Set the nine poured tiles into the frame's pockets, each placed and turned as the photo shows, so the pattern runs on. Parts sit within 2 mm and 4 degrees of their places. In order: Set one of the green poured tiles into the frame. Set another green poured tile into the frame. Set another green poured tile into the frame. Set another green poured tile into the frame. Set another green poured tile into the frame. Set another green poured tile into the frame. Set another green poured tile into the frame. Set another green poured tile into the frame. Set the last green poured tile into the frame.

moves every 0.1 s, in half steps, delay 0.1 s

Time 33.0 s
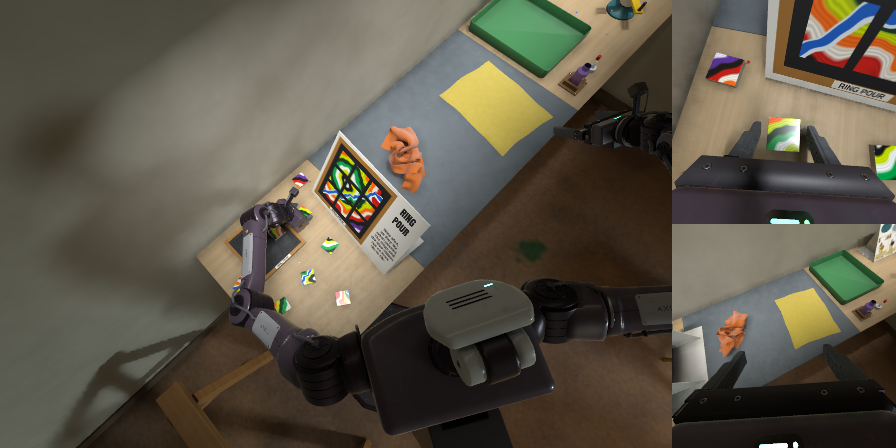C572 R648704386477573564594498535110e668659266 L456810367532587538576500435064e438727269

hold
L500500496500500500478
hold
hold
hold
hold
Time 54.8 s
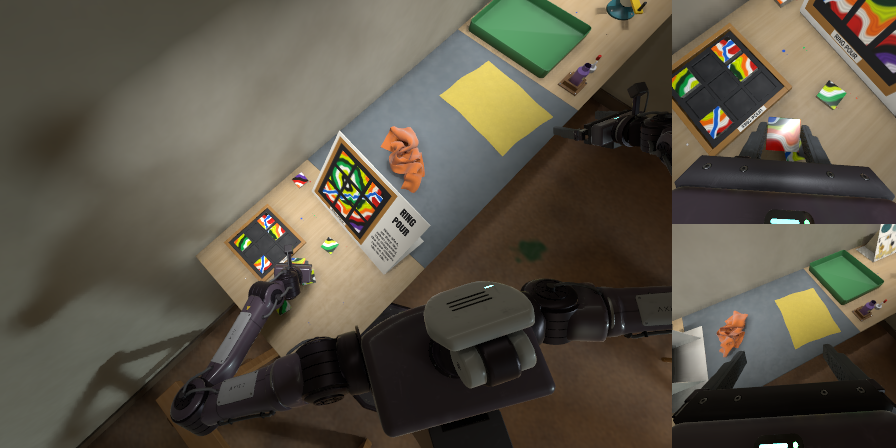C572 R648704386477573564594498535110e668659266 L453792315495588548600504503047e420707217

L461502519502464502500
L461502519502462502500
L461504519502462502500
L461506519500464502500
L461508519500464500500
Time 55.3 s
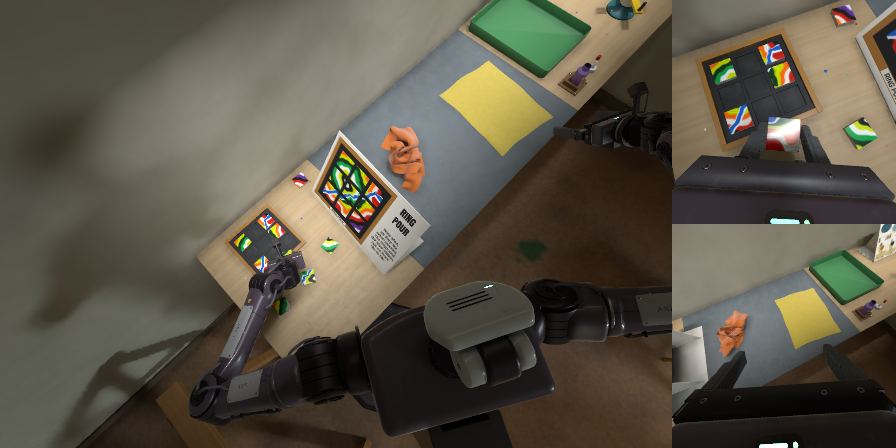C572 R648704386477573564594498535110e668659266 L441794322476587543591505540047e425718220

L461508517502462502500
L463512516502462502500
L465516516500464502500
L467522516500470502500
L471528514502476502500
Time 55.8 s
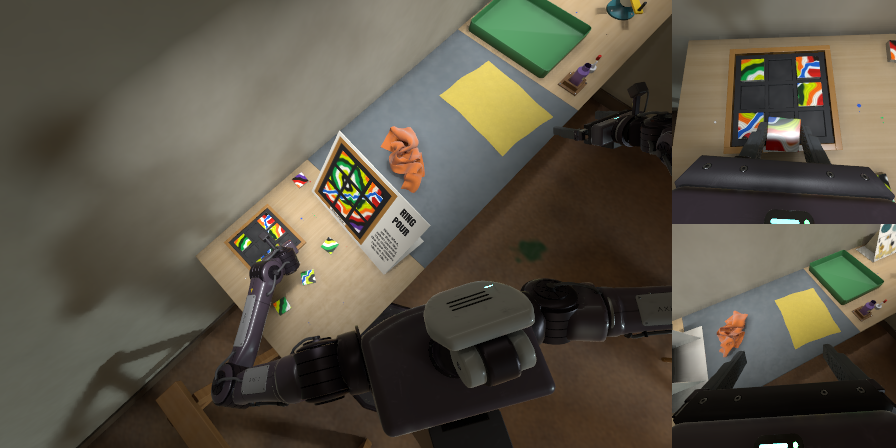C572 R648704386477573564594498535110e668659266 L433798326463587533575506566047e432729226

L479530509502486500500
L488526503
L496514500
L498504496
hold
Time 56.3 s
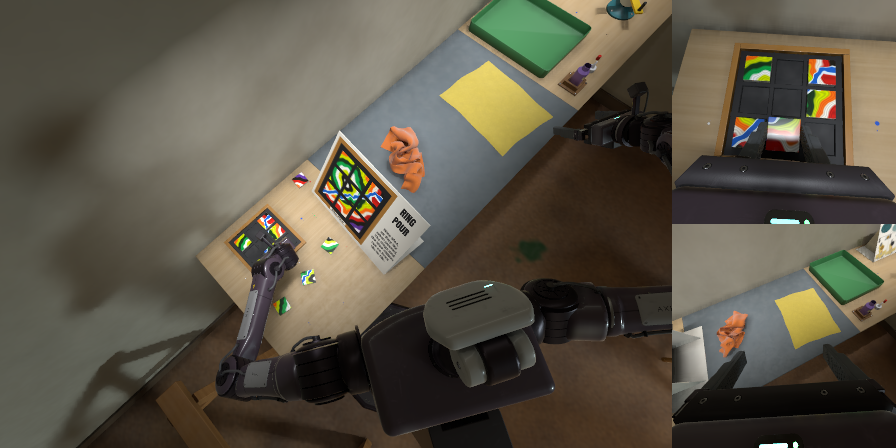C572 R648704386477573564594498535110e668659266 L430803328461586532571506571047e432730228

hold
L500506498500500502500
L502512498
L500512496
L498510498
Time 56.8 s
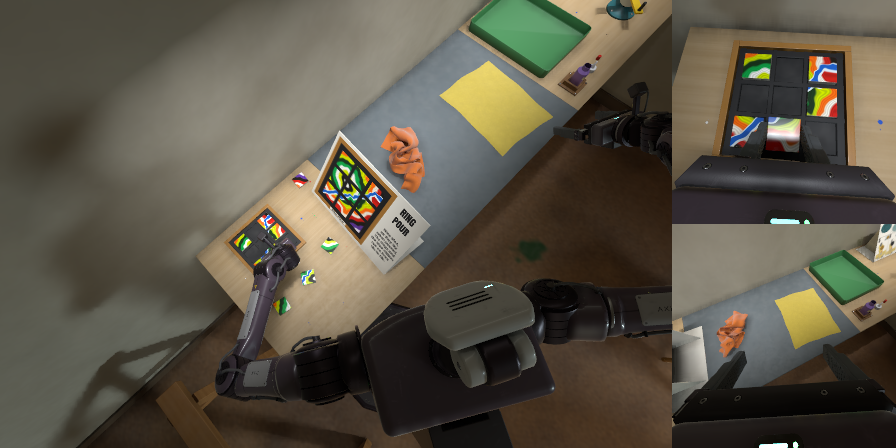C572 R648704386477573564594498535110e668659266 L430805328460586532571507571047e431730229

L500508498
L500504498502500500500
L502502496
hold
L504502496
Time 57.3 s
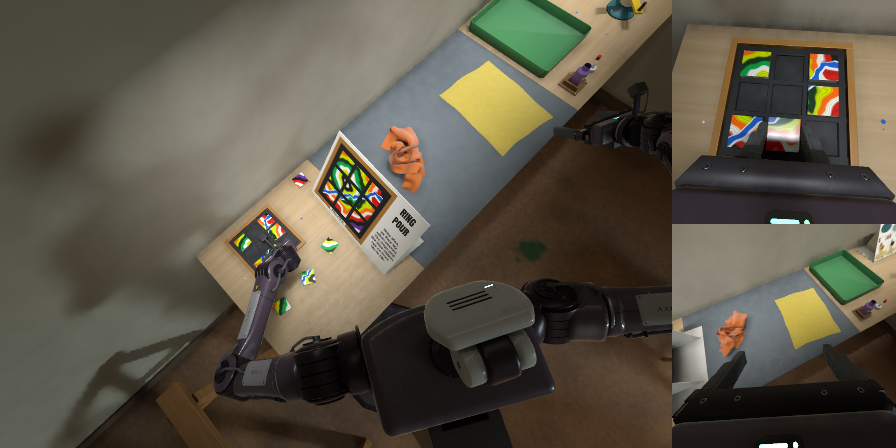C572 R648704386477573564594498535110e668659266 L430807328460586532571506571047e431729229

L504502498498500496500
L502502500495500492500
L498502498493500489510
L498502498496500494504
hold
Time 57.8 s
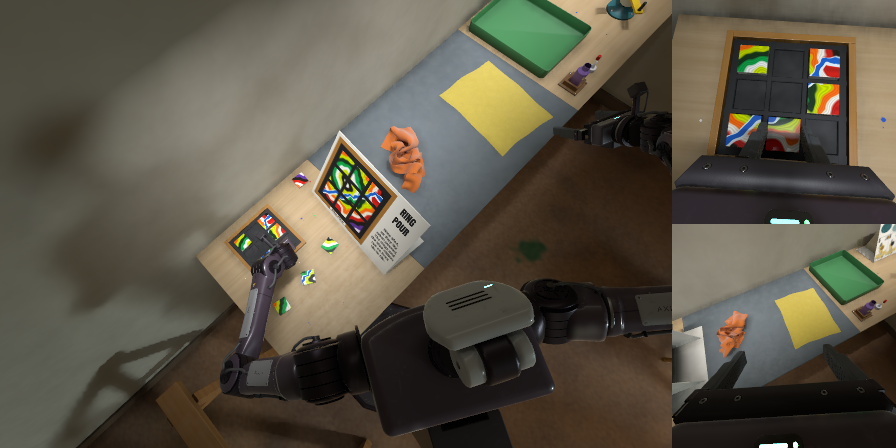C572 R648704386477573564594498535110e668659266 L431808328465589529571505570052e434732230

L500498498500500500500
hold
hold
L498500498
hold
hold
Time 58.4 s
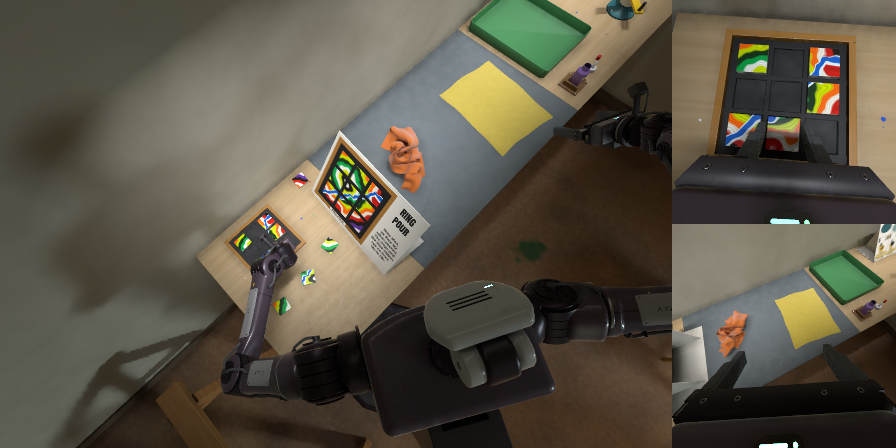C572 R648704386477573564594498535110e668659266 L431808328465589529571505570051e434732230

L500488498e508508499
L504474498500500498513
L522458501500498498500
L542448503502494500500
L568454507502492500500
L588466510502492498500
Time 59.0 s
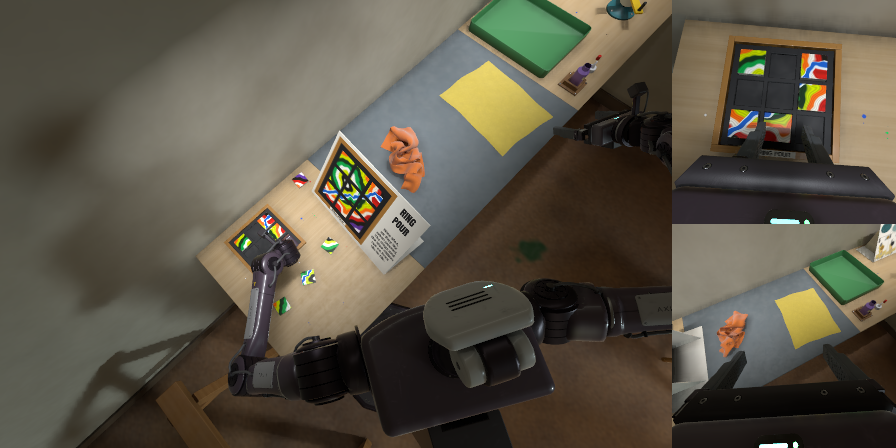C572 R648704386477573564594498535110e668659266 L437798329465589529569504572061e441739230

L599478513502492498500
L601490511502492498500
L599500513502492498500
L598508511502492498500
L588518510502492498500
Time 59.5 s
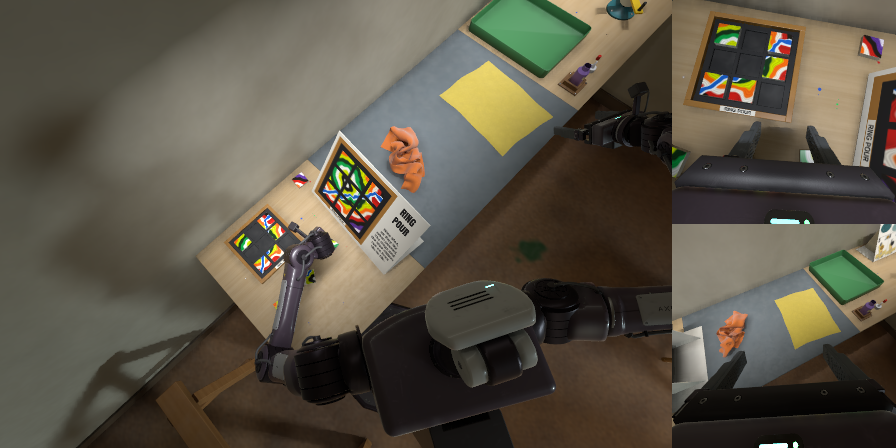C572 R648704386477573564594498535110e668659266 L465795333464589528564501577064e452746239

L574524507502494498500
L548524503
L524520502
L506512498
L498504498500500498500
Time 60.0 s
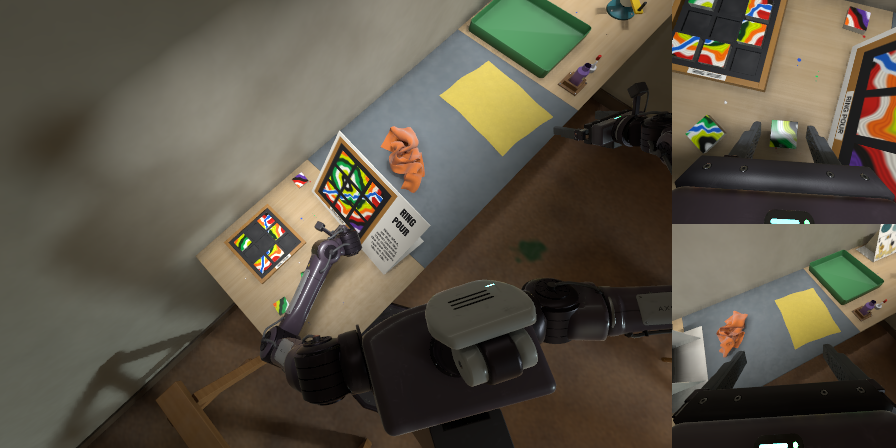C572 R648704386477573564594498535110e668659266 L480800335464589527561500579064e452746246

L498500498
hold
hold
L500506498
L500516498
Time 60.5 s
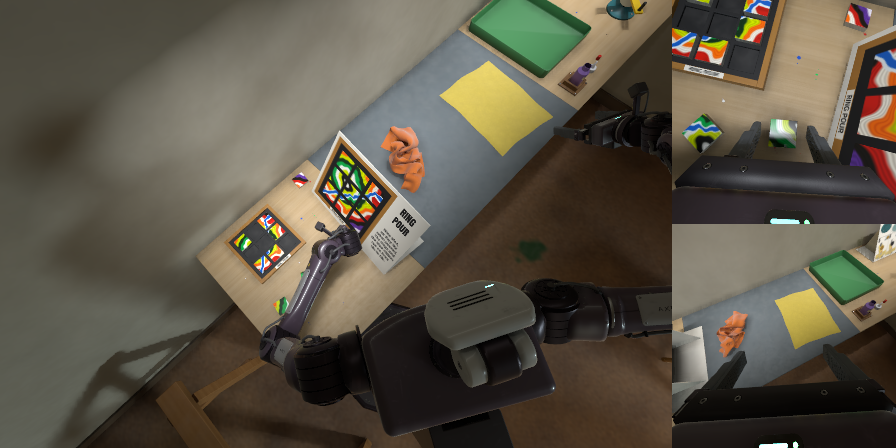C572 R648704386477573564594498535110e668659266 L480801335465589527561500580064e452746247

L498528498
L498536498
L498532496
L500522498500500500500
L500510498
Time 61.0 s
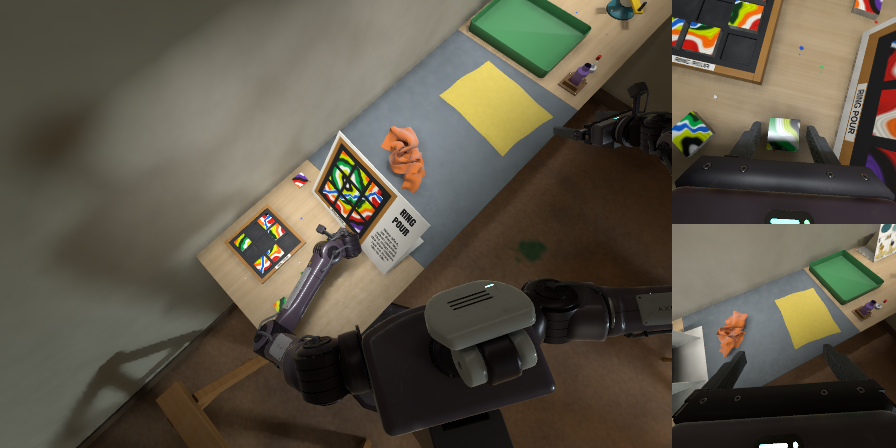C572 R648704386477573564594498535110e668659266 L480809335464589527561500580064e449743250

hold
hold
L498498498500500500478
L498500498
hold
L498500498
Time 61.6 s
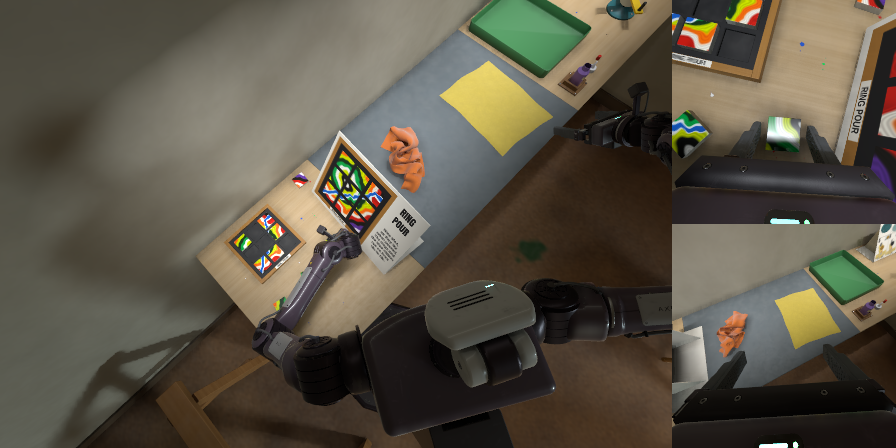C572 R648704386477573564594498535110e668659266 L480810335464589527561500579064e448743251

hold
hold
hold
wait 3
L496488498
L490474497
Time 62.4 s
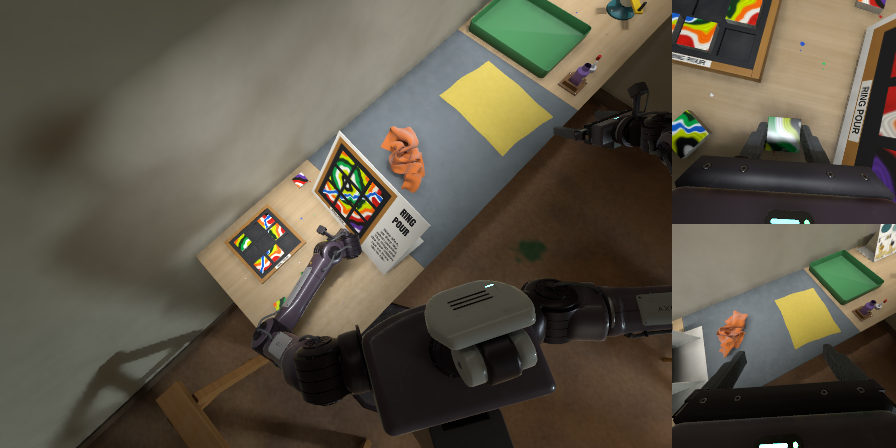C572 R648704386477573564594498535110e668659266 L480810335464589527561500579047e449743250

L472458494500502502500
L450448493500504502500
L424450491502504504500
L409456488502504504500
L401466489500506504500
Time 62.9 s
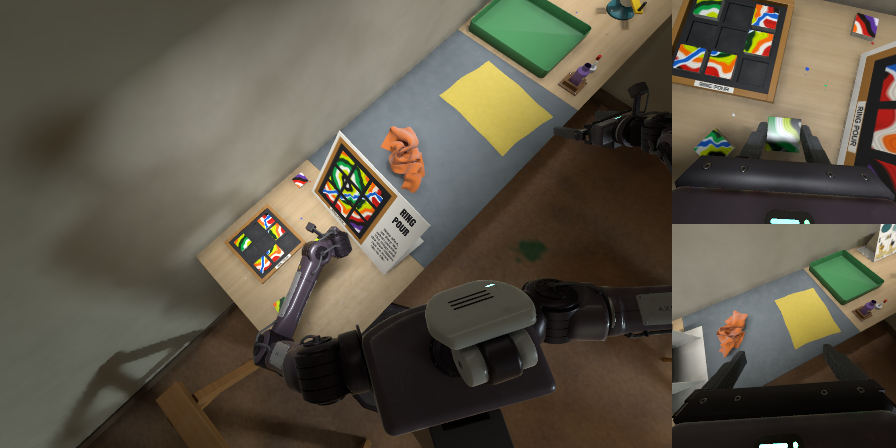C572 R648704386477573564594498535110e668659266 L467798333463588529563501578047e447743240

L397476489500506504500
L397482489500506504500
L397488489500506504500
L397496487500504504500e451458477
L395500489502504504500e449450477
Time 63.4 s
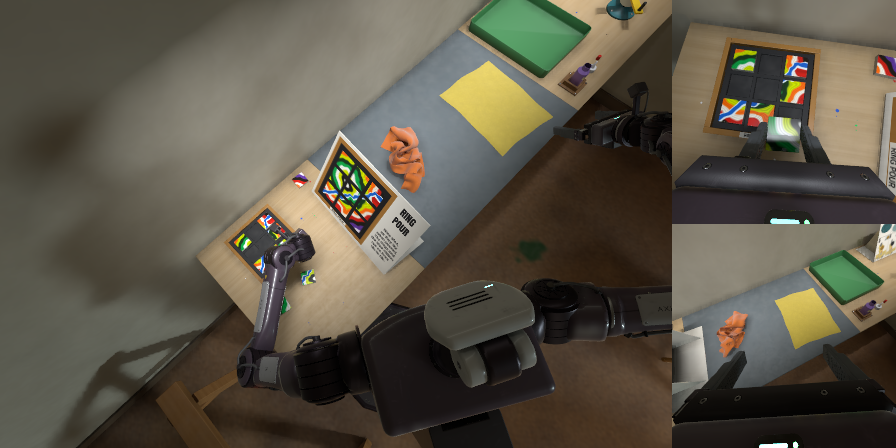C572 R648704386477573564594498535110e668659266 L439793330462587530567504574047e437735232

L397510489502506504500e449446479
L401520487502506504500
L417532488502504504500
L434540492500504504500
L460538495
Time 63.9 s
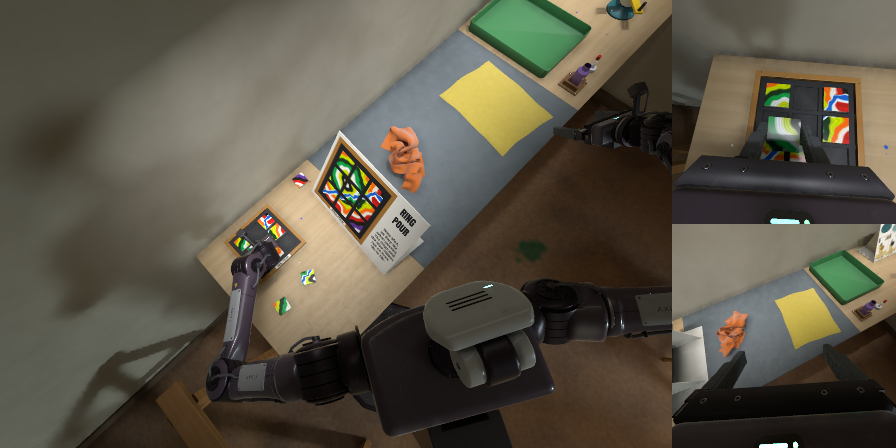C572 R648704386477573564594498535110e668659266 L413799328460586532570506571047e427724228

L484526497
L498514496502500500500
hold
hold
L500498498
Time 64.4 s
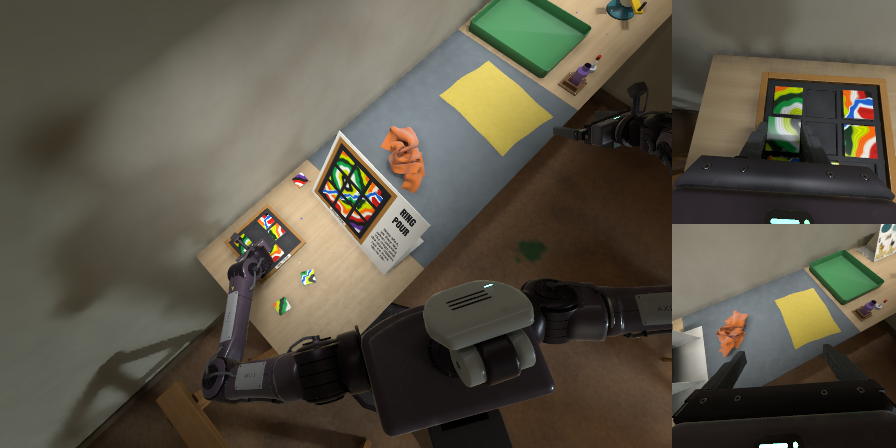C572 R648704386477573564594498535110e668659266 L409804327460585533571506570047e426723228

hold
L500504500
L502510500500498498500
L502512500
L500510498500500500500
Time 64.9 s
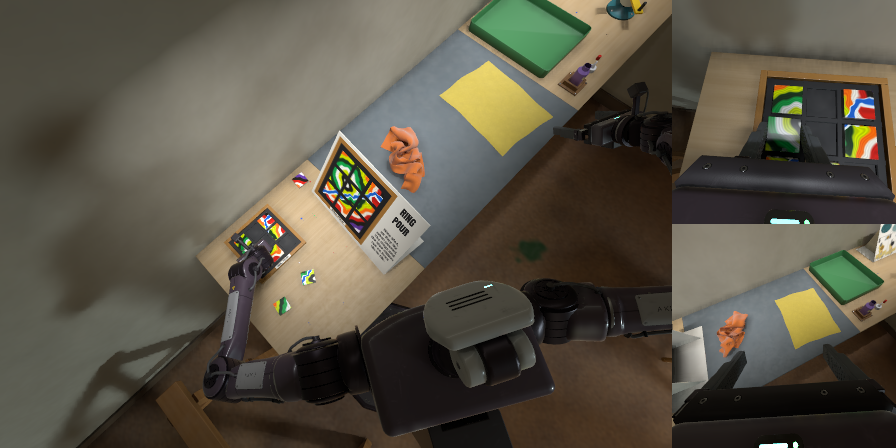C572 R648704386477573564594498535110e668659266 L410806328460586533570506571047e427724228

L500506498
L500504498
L502502498
hold
L504500498500500498500
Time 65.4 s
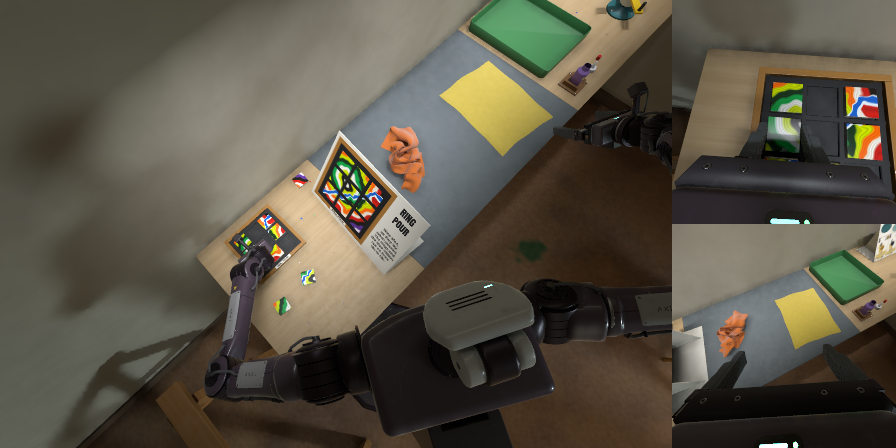C572 R648704386477573564594498535110e668659266 L410807328460586533570506571047e427725229

L504500496500500496500
L502502496499500490500
L500504498499500484510
L500504498499500488504
hold
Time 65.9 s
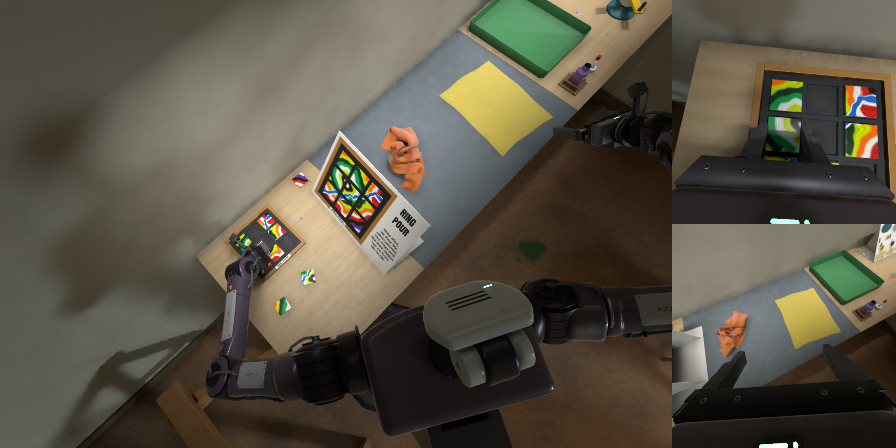C572 R648704386477573564594498535110e668659266 L410808328468589532571500571047e428726229

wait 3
L498498498
hold
hold
L500486498
L502474496500498500513
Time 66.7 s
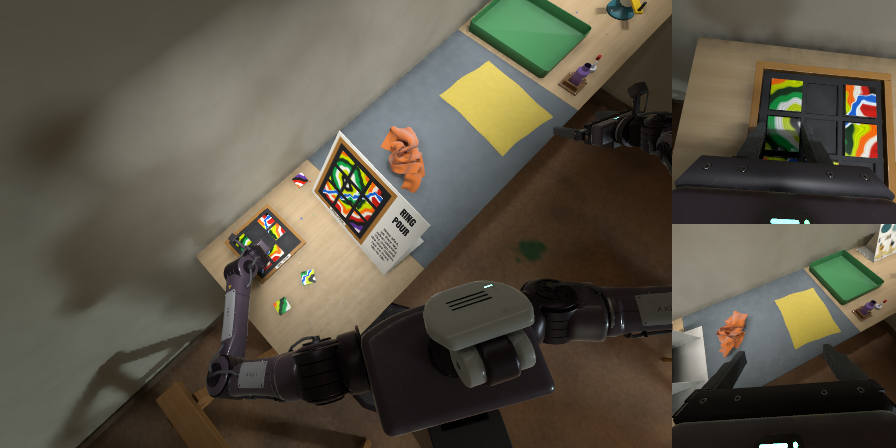C572 R648704386477573564594498535110e668659266 L410808328468589532571500571051e428725229

L511462491500490500500
L525458484500482498500e512514495
L540460479500472498500
L550468473500466500500
L554476472498464500500
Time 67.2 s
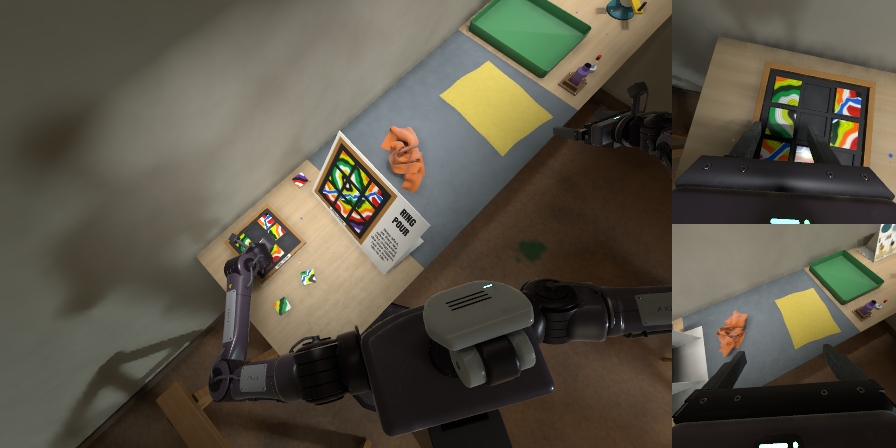C572 R648704386477573564594498535110e668659266 L417798324464589527558499581064e432730227

L556482470498464500500
L560486472500464500500e601582515
L560492470500464500500e626584511
L560496466498462500500e624566506
L562498466498462500500
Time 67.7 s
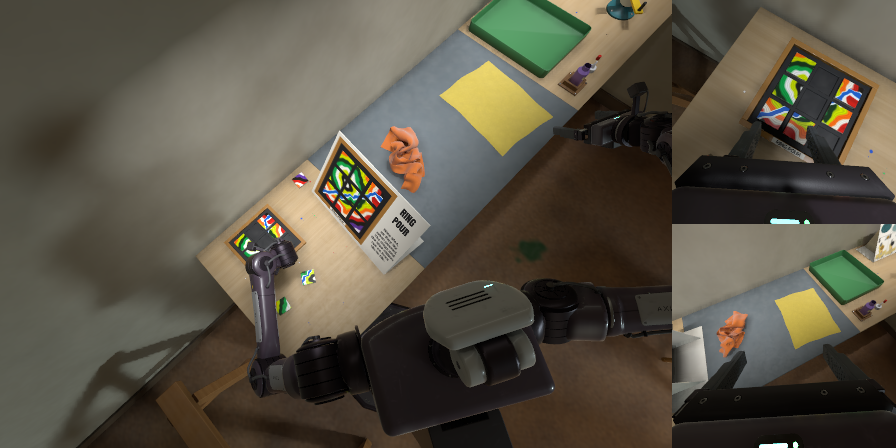C572 R648704386477573564594498535110e668659266 L433794317457589513528499596064e458749229

L562502468498464500500
L562504468500464500500
L560508468500464498500
L560512468500464498500
L556516472500468500500
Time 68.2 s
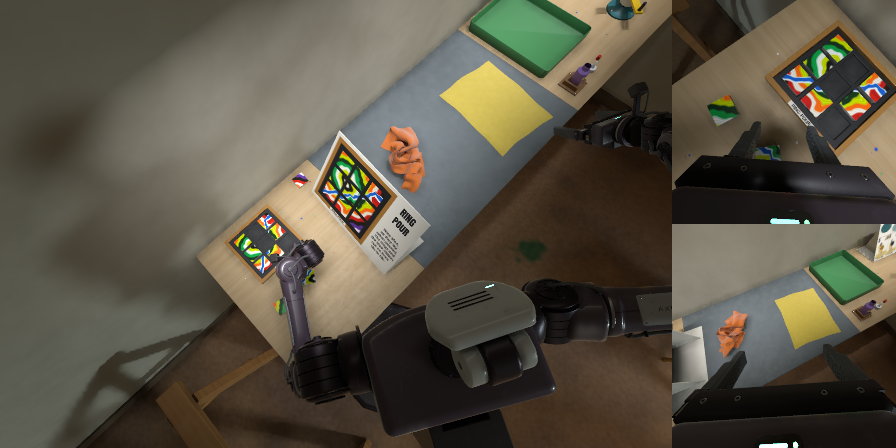C572 R648704386477573564594498535110e668659266 L450795309457590497493500600064e474753227

L548520475500476500500
L533522482500486500500
L517520489
L506512494
L500504498
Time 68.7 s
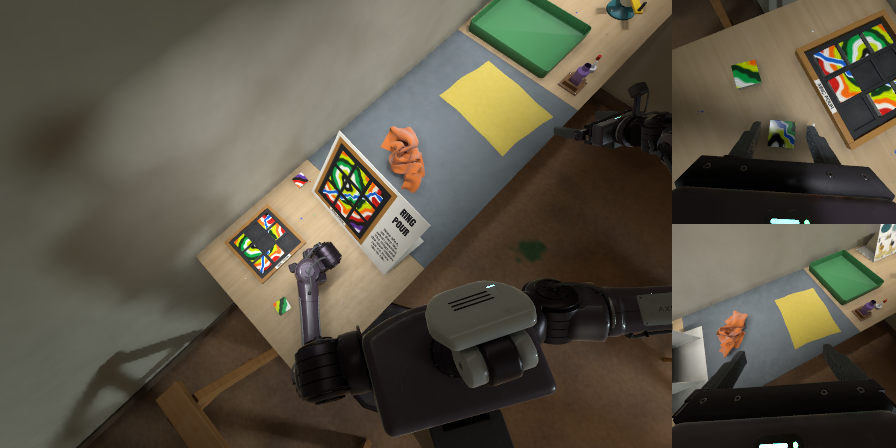C572 R648704386477573564594498535110e668659266 L460800304457590490478500597064e474753226

hold
hold
L500506498500502498500
L498516498
L498530498e472494502
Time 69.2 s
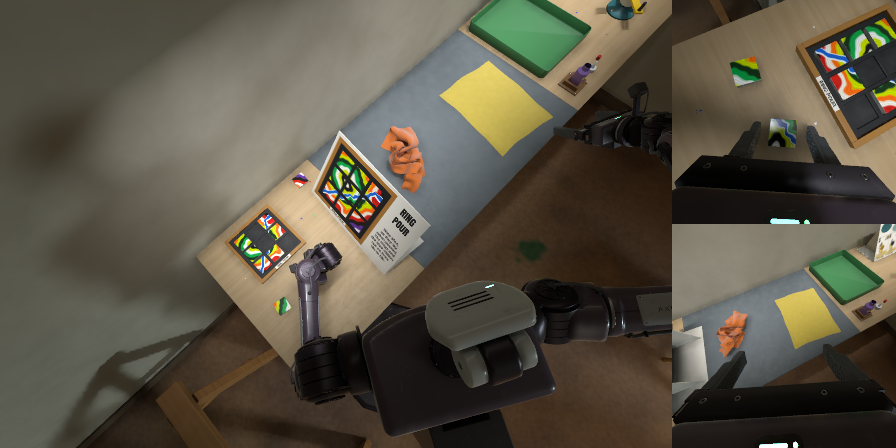C572 R648704386477573564594498535110e668659266 L460802304458590491479500598064e473753226

L500538498e466494506
L498532498e474494506
L498522498500502498500e483496507
L500510498e492498503
L500502498500500500500
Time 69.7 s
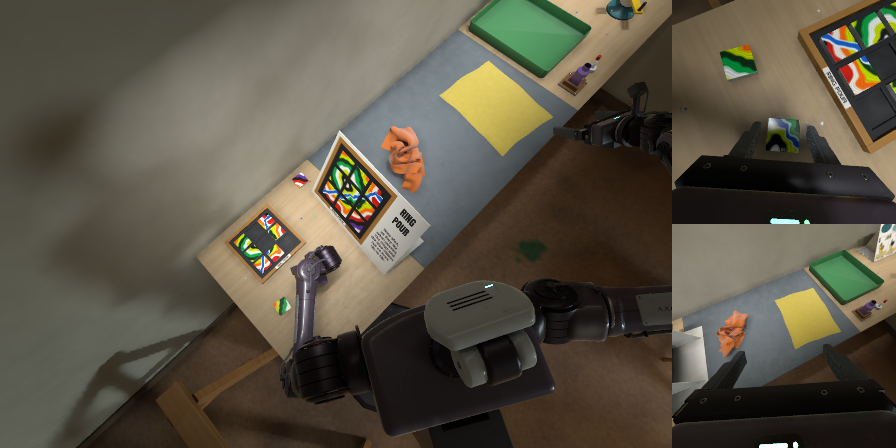C572 R648704386477573564594498535110e668659266 L460809304458590491479500598064e466751227

hold
L498500498500500500478
hold
hold
hold
hold
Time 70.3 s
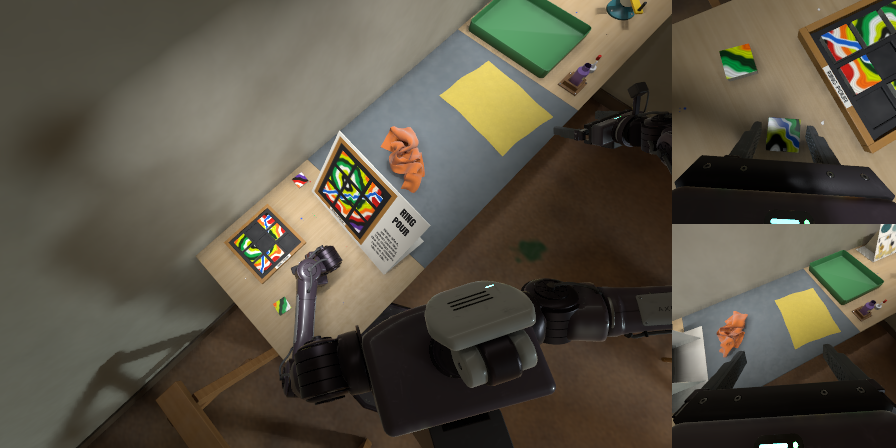C572 R648704386477573564594498535110e668659266 L460809304458590491479500598049e466751227

hold
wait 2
L496488500
L494476502500502500500
L492474503500514500500
L489476507500526500500
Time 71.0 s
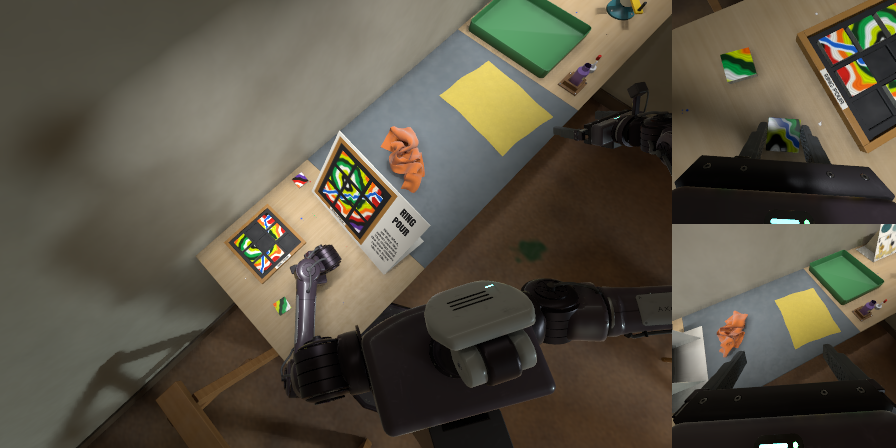C572 R648704386477573564594498535110e668659266 L459806305457590492484500599047e468752226

L485478511502534500500
L481480513502536502500
L481482515502538502500
L481482517502538500500
L479484517500538500500
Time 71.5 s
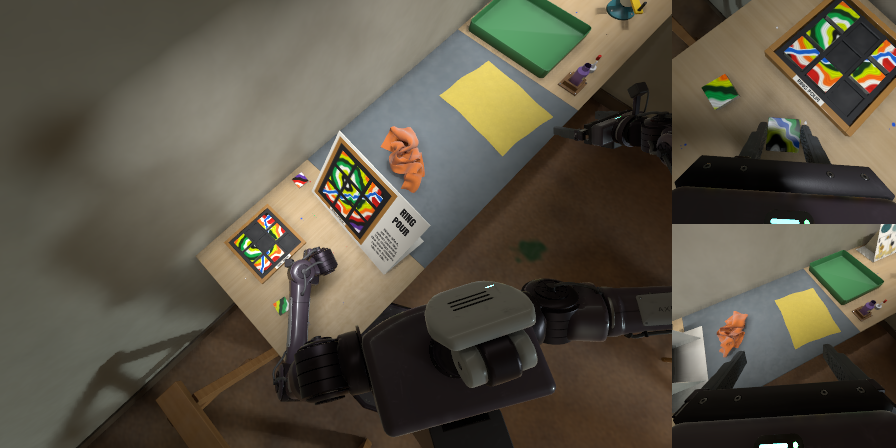C572 R648704386477573564594498535110e668659266 L455801309456590507514499599047e459749225

L479486519502538500500
L481488519502538500500
L479488519502538500500
L479488519502538498500
L477490516502536498500
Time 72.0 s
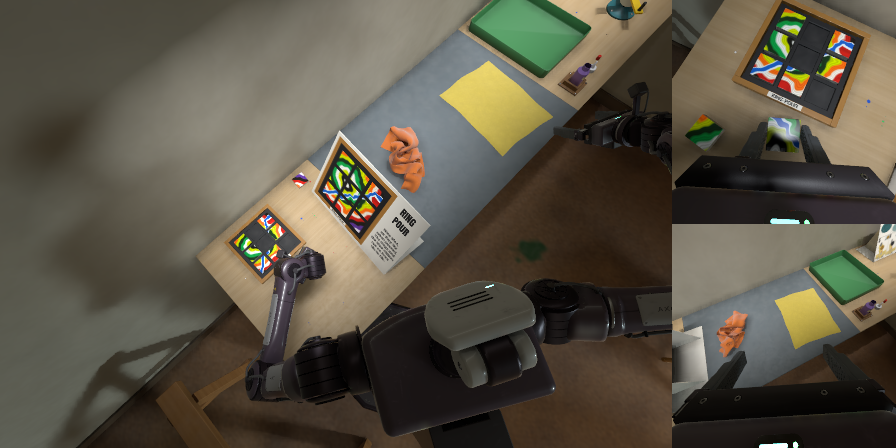C572 R648704386477573564594498535110e668659266 L450797315461589523549499587047e438736227

L479492517502538500500
L481490517502538500500
L479490517502538498500
L479492517502538498500
L481494517502538500500
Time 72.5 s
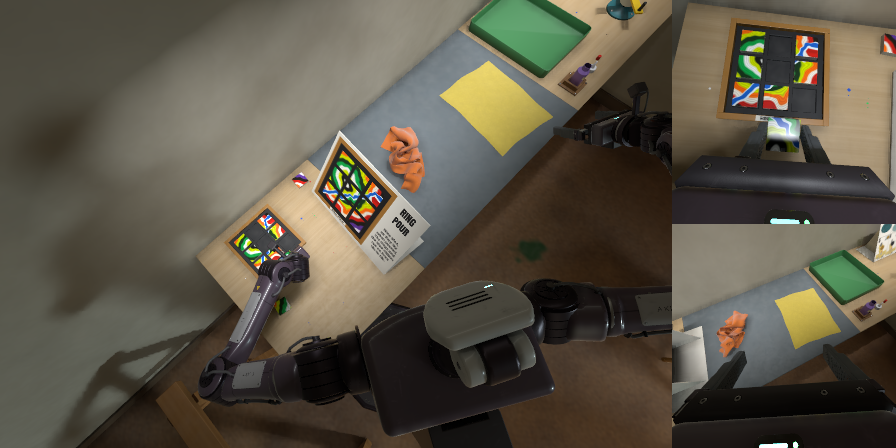C572 R648704386477573564594498535110e668659266 L444795320472589536577498564047e422717227

L481494519502538500500
L479494517502538498500
L479496517502538498500
L481496517502538498500
L481498515502538498500
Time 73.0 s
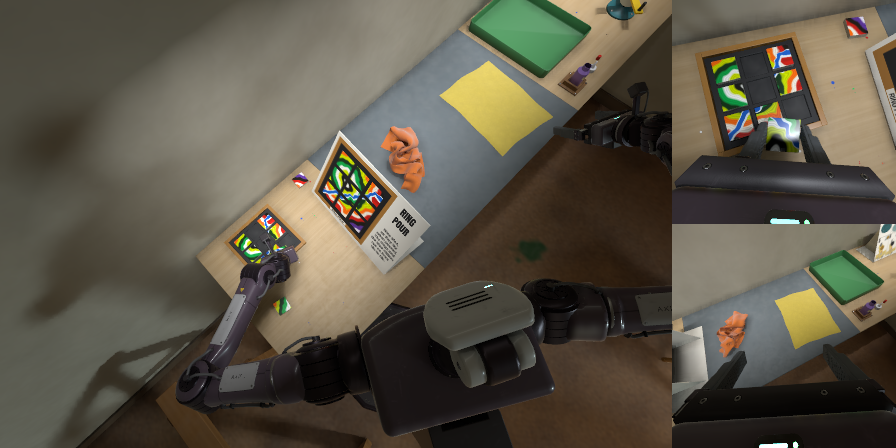C572 R648704386477573564594498535110e668659266 L439794325488588545595496532047e418707226

L479498515502538500500
L481498515502536500500
L481498515502536498500
L481500515502538498500
L481502513502538498500
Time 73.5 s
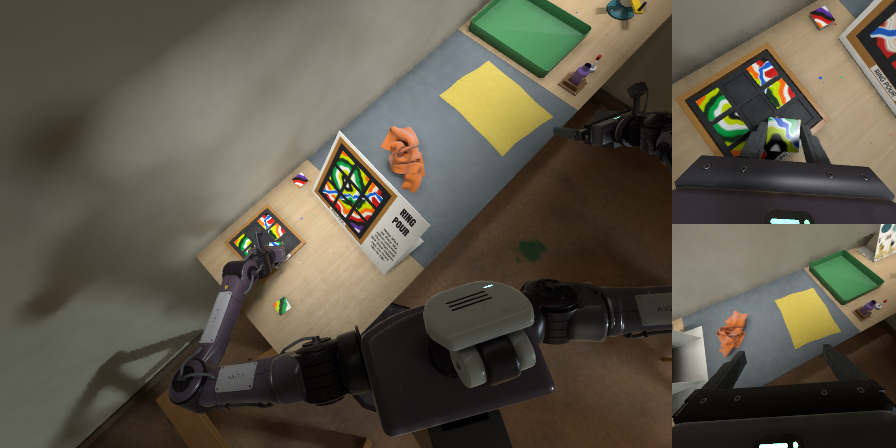C572 R648704386477573564594498535110e668659266 L433794330506588548600495497047e417705228

L483502513502538498500
L481502513502538500500
L481504513500538500500
L483508511500538498500
L483508511500538498500
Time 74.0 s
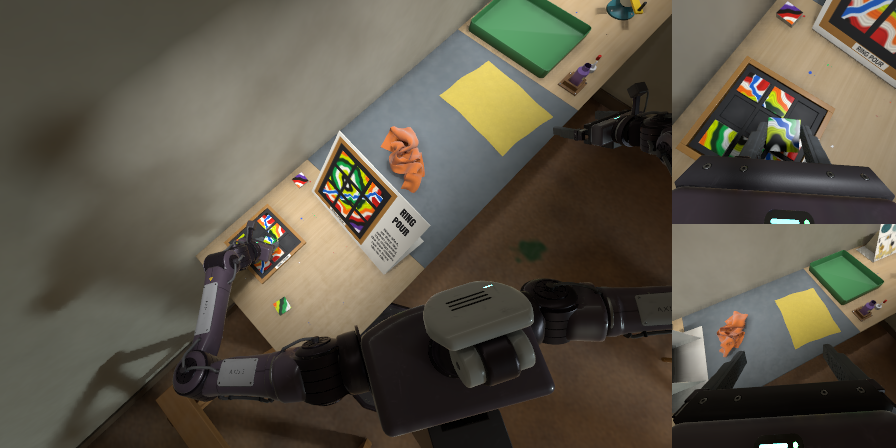C572 R648704386477573564594498535110e668659266 L428795334524587543592495461047e418709235

L483510509500536500500
L483512509500536500500
L483518507500534498500
L485520507500528498500
L492524505500516500500
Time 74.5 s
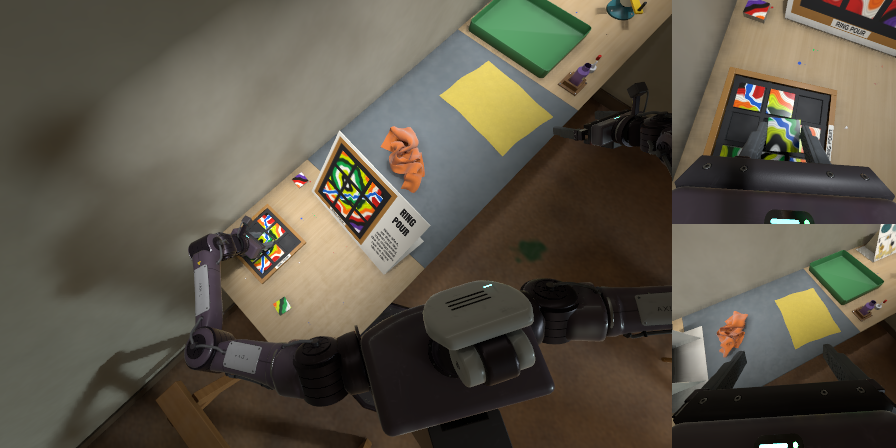C572 R648704386477573564594498535110e668659266 L424800337538586533574493433047e421713250

L494524504
L496514500
hold
hold
hold
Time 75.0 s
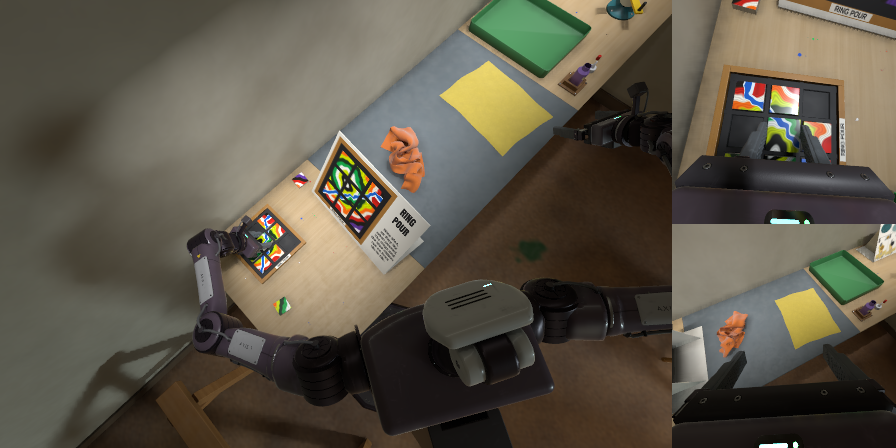C572 R648704386477573564594498535110e668659266 L423804338539586531571493429047e422714253

L502504498502502500500
L502510498
L502512498
L502510498
L500506498
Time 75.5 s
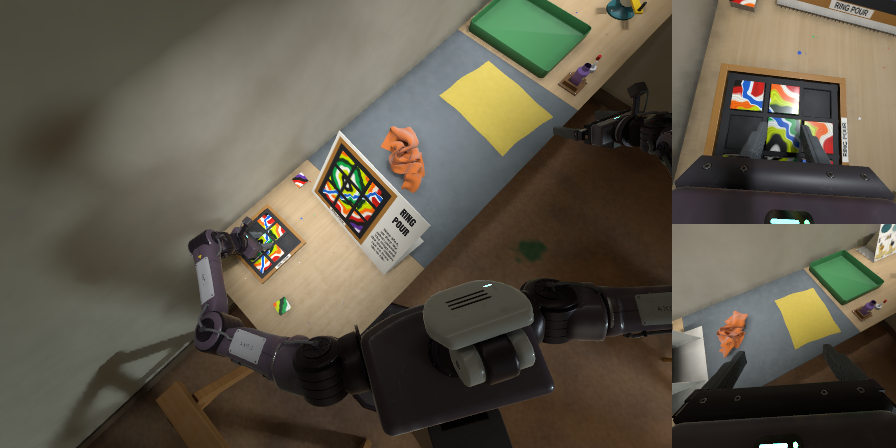C572 R648704386477573564594498535110e668659266 L423806338540586531570494429047e423715254

L498504498
hold
L498500498
L496500498
L496500498500500504500
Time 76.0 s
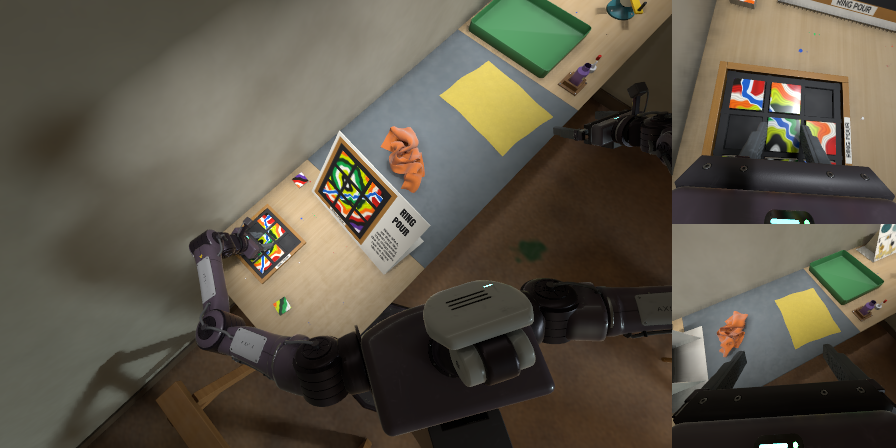C572 R648704386477573564594498535110e668659266 L423807338540586531570494429047e423715255

L498502498497500508500e496492504
L500502498495500510510
L500500498495500508504
hold
hold
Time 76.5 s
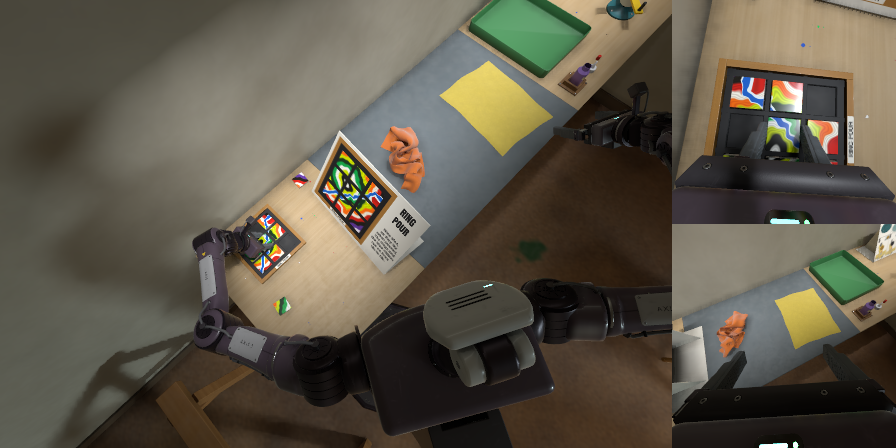C572 R648704386477573564594498535110e668659266 L422807338534590529570496429052e422714255

hold
hold
hold
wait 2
L502488496498498500500
L506476496496494498513
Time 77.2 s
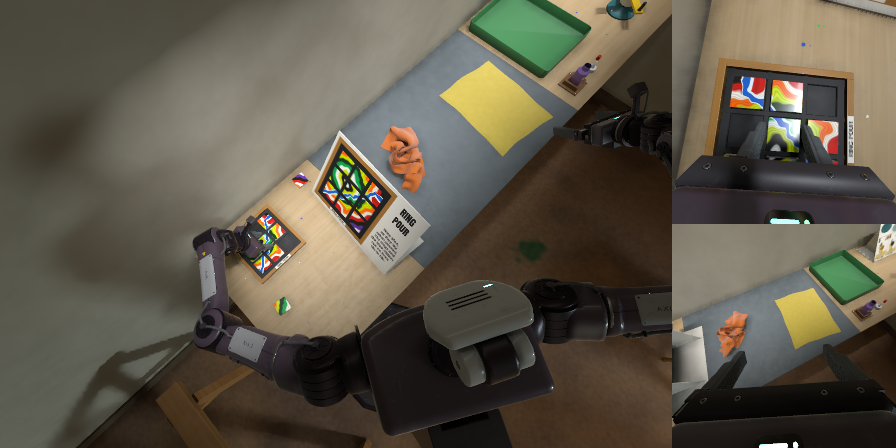C572 R648704386477573564594498535110e668659266 L422807338534590528571496429051e422714254

L514468495490486497500
L523468492482480497500
L527470492480474497500
L529478490478472497500
L529484488478470497500
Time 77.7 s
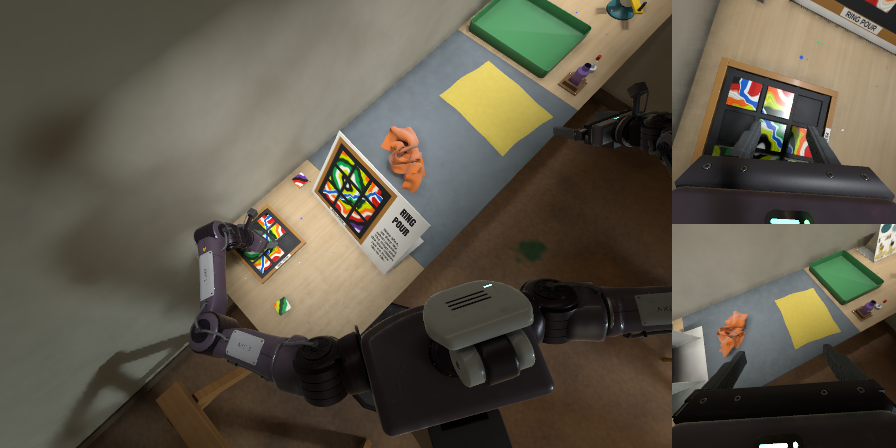C572 R648704386477573564594498535110e668659266 L428799337532593521583484447064e421712253

L527486488478470499500
L525488484478470501500
L523488484480470501500
L521492481480468501500
L521492481480468503500
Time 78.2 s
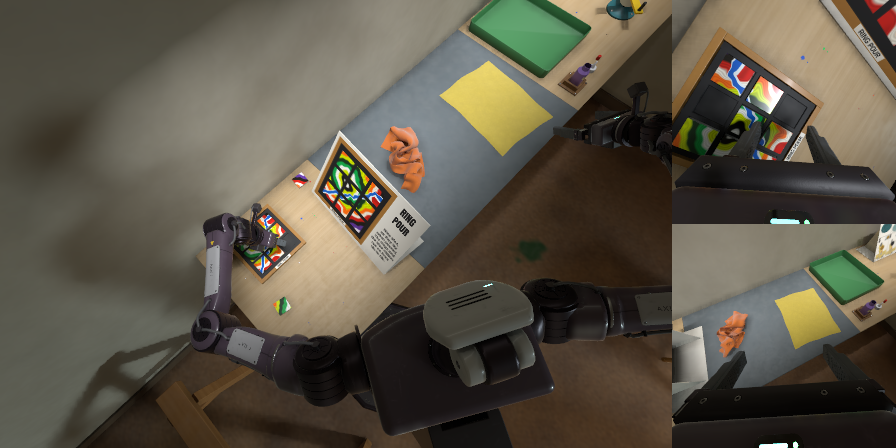C572 R648704386477573564594498535110e668659266 L435796333527596511594476478064e422713254

L521492481482468505500e499492510
L519494479484468505500e493478512
L516494477484468505500e493478514
L514494477483466507500e493478514
L514496475483466509500e495478514
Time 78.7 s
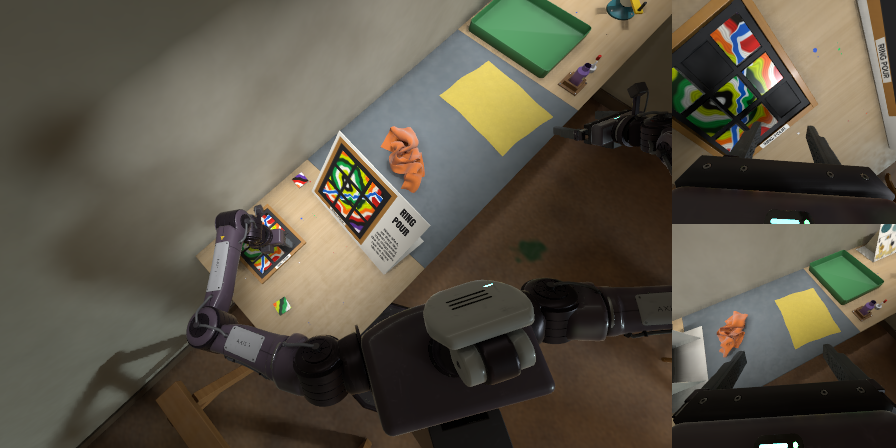C572 R648704386477573564594498535110e668659266 L440795328520598502597480512064e420708256

L512496475485468509500e495478514
L512496475485468509500e497482512
L510496473487466509500e497482512
L510496473489466511500e497478514
L508498472489466511500e497478514
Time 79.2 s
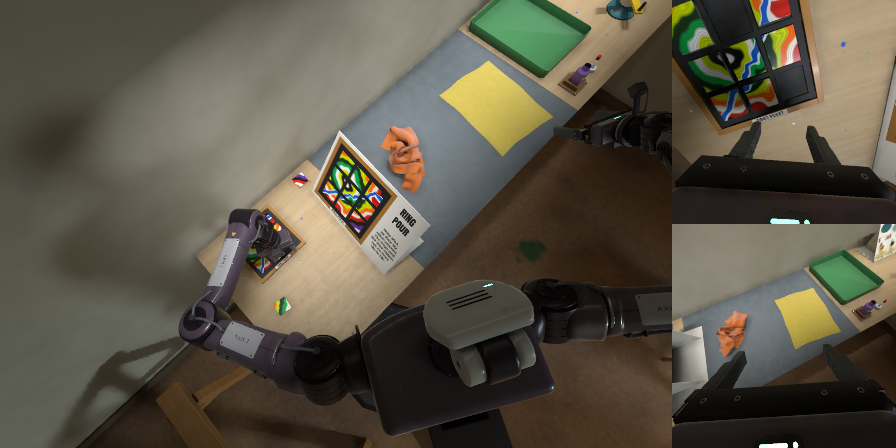C572 R648704386477573564594498535110e668659266 L444794321511599494590492544064e418702258

L506498470489466511500e497478512
L504498470489466513500e499484510
L504498470491466513500e499486510
L504498470493466514500e499482512
L500498470493466514500e499480512
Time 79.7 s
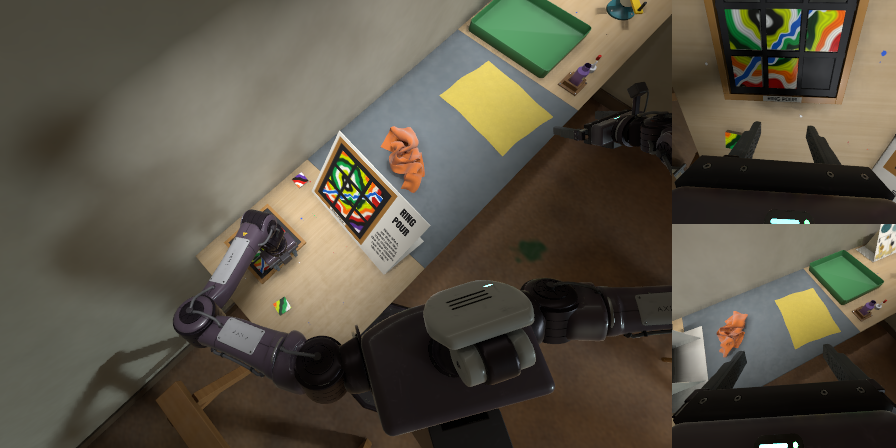C572 R648704386477573564594498535110e668659266 L445794314502599488570507571064e417696260

L500498468495466516500e501480514
L500498468495466516500e501480514
L498498468497466516500e501482512
L496500468497466516500e501486510
L496500468497468516500e503484514
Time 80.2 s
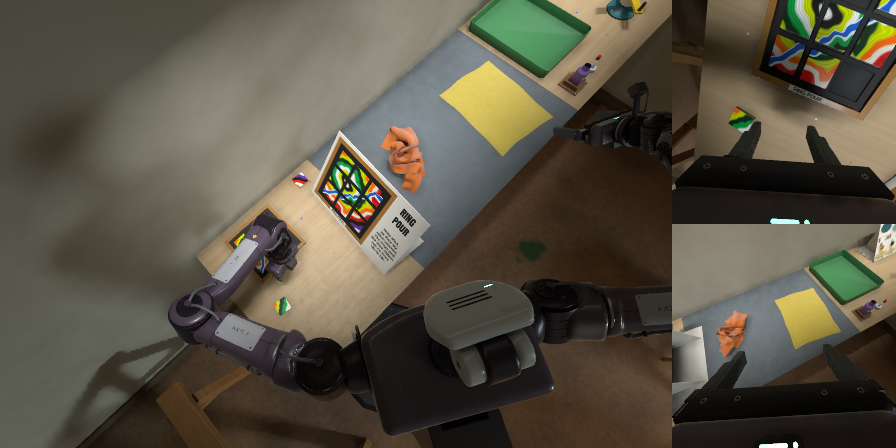C572 R648704386477573564594498535110e668659266 L445793306492598483542519589064e417691262

L496500468499468516500e503482514
L494500468501466518500e501478512
L494502466501466518500e501492508
L494502466503468516500e504498506
L492502465503468516500e502492506
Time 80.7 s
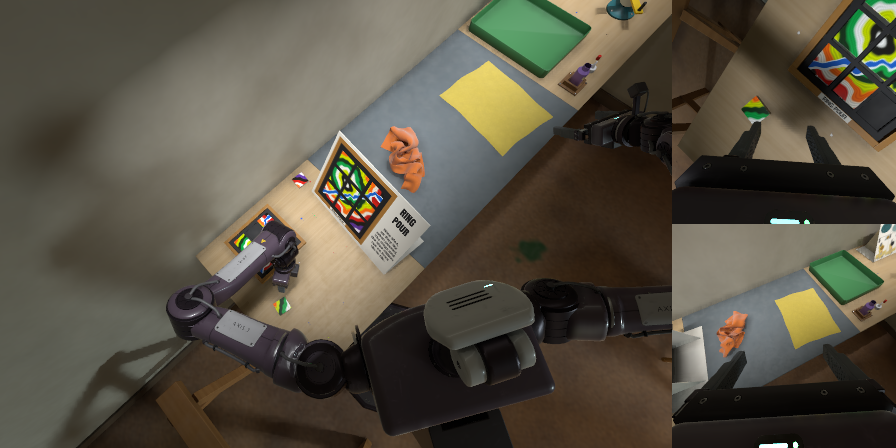C572 R648704386477573564594498535110e668659266 L444794297482596479509523597064e417687264

L492502467503468518500e501494508
L492502465505468518500e502502504
L490504465507466519500e500504500
L488504467507466517500
L490506465507468517500
